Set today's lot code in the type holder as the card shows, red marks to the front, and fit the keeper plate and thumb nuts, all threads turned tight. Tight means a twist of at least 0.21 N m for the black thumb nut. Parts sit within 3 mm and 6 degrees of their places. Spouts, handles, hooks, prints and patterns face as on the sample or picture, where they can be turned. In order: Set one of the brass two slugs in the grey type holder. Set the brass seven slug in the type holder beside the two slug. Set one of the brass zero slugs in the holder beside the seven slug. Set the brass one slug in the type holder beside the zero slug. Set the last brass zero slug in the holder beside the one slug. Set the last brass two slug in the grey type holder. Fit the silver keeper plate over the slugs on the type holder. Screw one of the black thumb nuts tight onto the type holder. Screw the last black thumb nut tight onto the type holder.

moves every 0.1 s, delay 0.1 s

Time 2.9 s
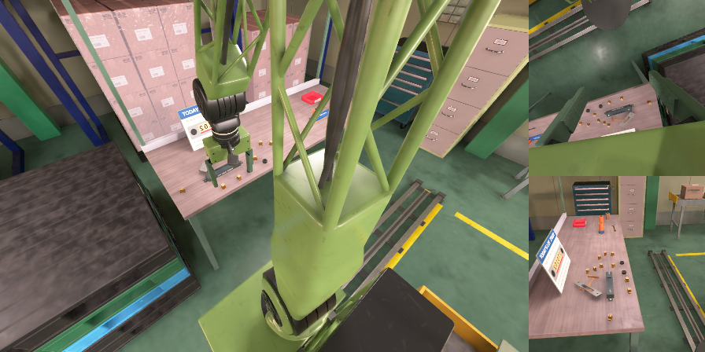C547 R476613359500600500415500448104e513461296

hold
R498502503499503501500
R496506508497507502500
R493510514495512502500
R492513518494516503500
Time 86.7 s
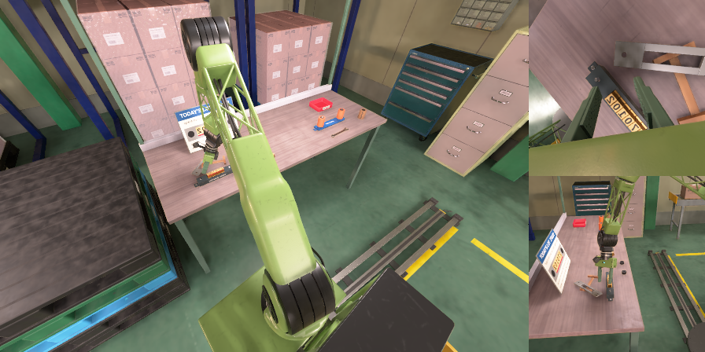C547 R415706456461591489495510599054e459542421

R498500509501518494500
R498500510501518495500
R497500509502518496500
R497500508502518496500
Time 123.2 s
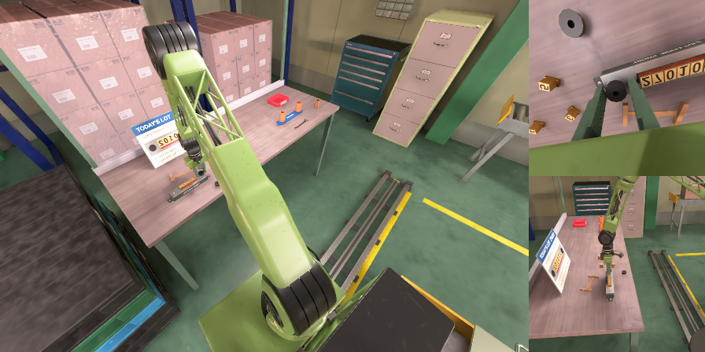C547 R411711452500600500438500421037e438544411

R500500500500459500500
R500500500500460500500
R500500500500460500500
R500500500500459500500
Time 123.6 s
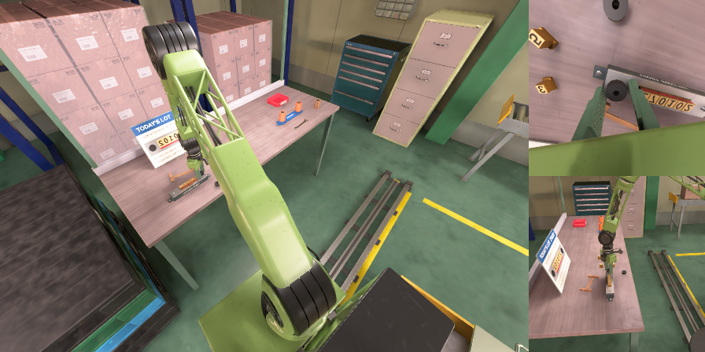C547 R411711452500600500486500401037e438544411

R500499500500459500500
R500499500500459500500
R500500500500459500500
R500501500500459500500
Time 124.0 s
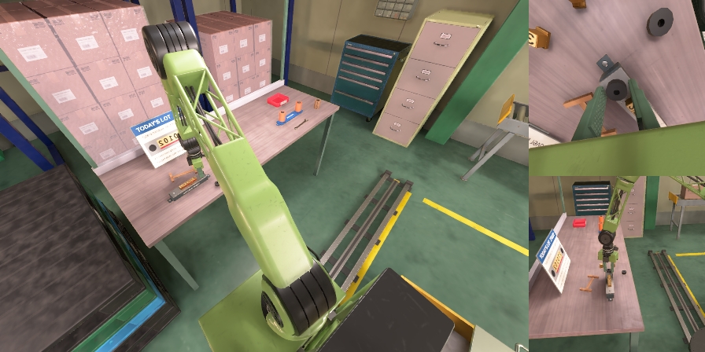C547 R411711452500600500552500415037e438543411

R500500500500460500500
R500499500500460500500
R500500500500459500500
R500500500500459500500
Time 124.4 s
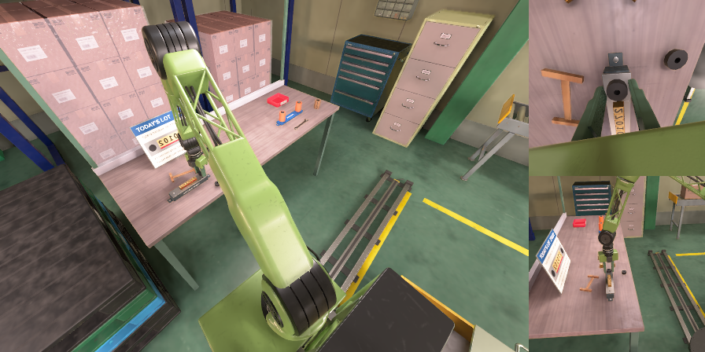C547 R411711452500600500588500453037e438543411

R500500500500459500500
R500500500500460500500
R500500500500460500500
R500500500500463500484
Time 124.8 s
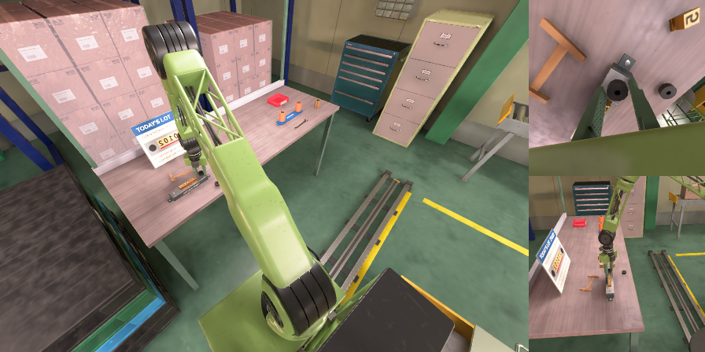C547 R411711452500600500599500511037e438543411

R500500499500478500500
R500500500500492500500
hold
R499500500500504500500
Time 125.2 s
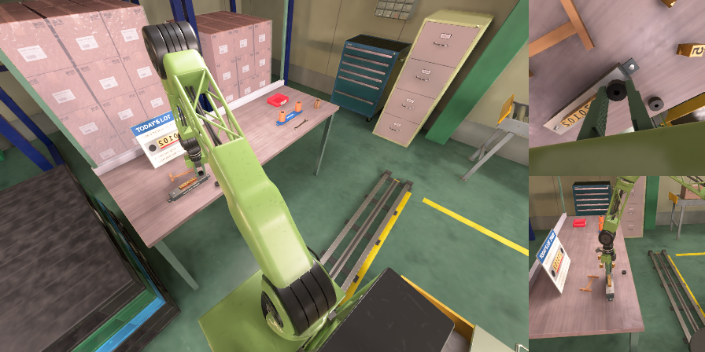C547 R411711452500600500592500539028e438543411

R499500500500520500500
R499500500500534500490
R499500500500540500500
R499500500500542500500
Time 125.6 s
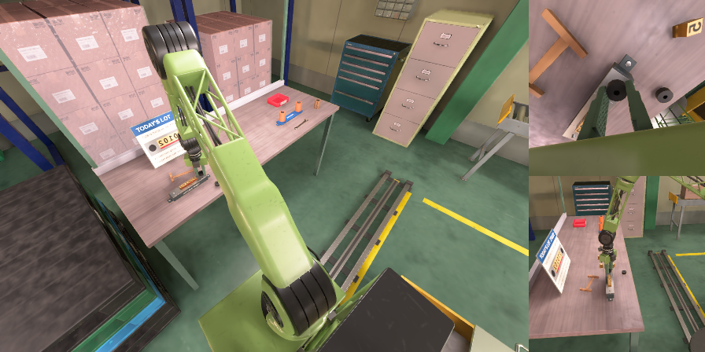C547 R411711452500600500600500499028e438543411

R499500500500542500500
R499500500500542500500
R499500500500542500500
R499500500500542500500
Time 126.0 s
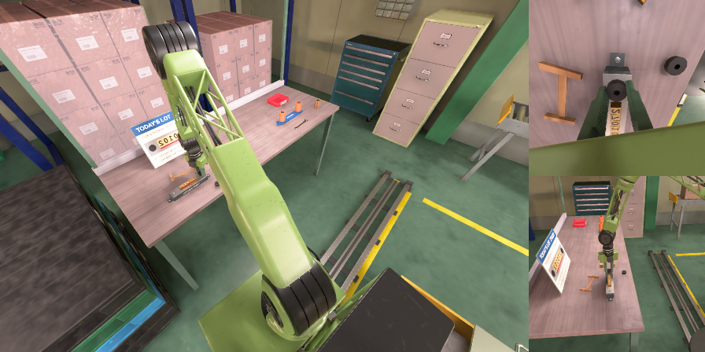C547 R411711452500600500586500449028e438544411

R499500500500542500500
R500500500500542500500
R500500500500542500500
R500500500500542500500
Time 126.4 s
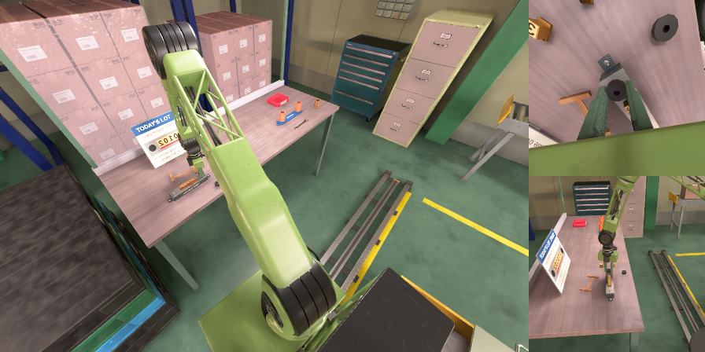C547 R411711452500600500541500409028e438544411

R500500499500541500500
R500500499500541500500
R500500499500541500500
R500500499500541500500
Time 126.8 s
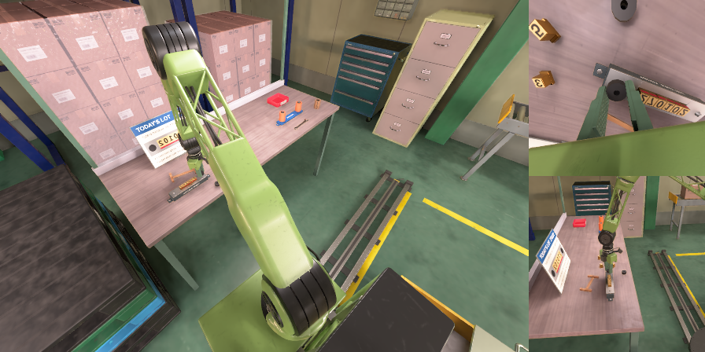C547 R411711452500600500481500402028e438544411

R500501499500540500500
R500501499500540500500
R500501499500541500500
R500501499500541500500
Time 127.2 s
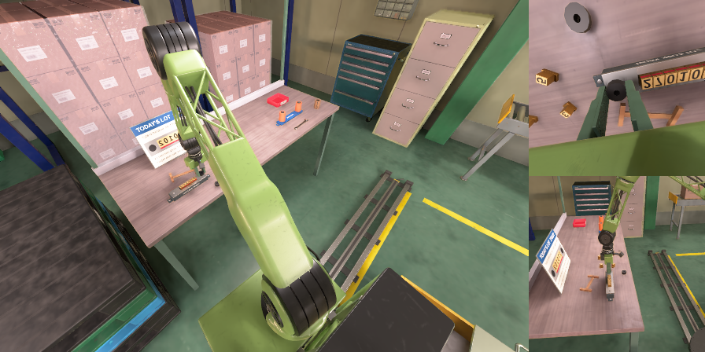C547 R411711452500600500428500430028e438544411

R500501499500541500500
R500501499500541500500
R500501499500541500500
R499501498500541500500
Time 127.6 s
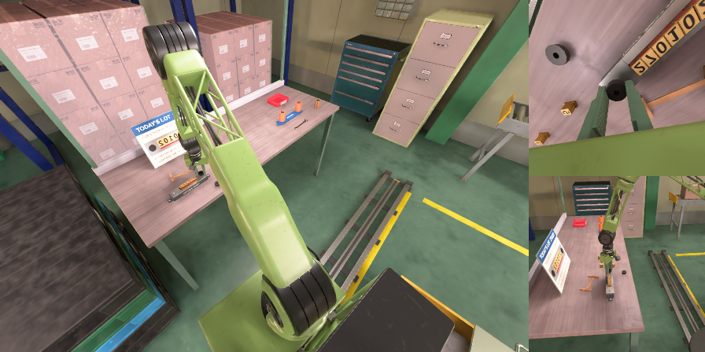C547 R411711452500600500401500484028e438544411

R499501498500541500500
R499501498500540500500
R499501499500540500500
R499501499500541500500
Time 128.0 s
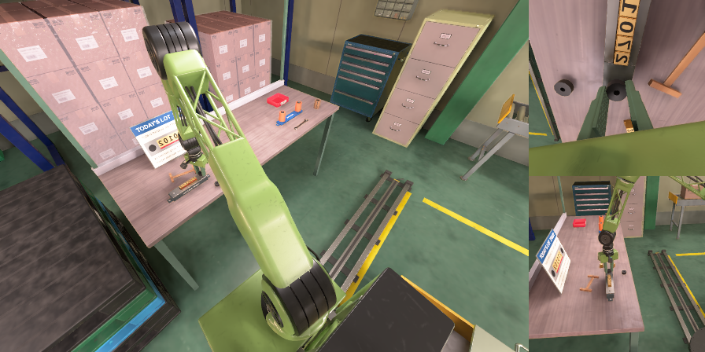C547 R411712452500600500413500549028e438544411

R499501499500541500500
R499501499500541500500
R499501499500541500500
R498501499500541500500
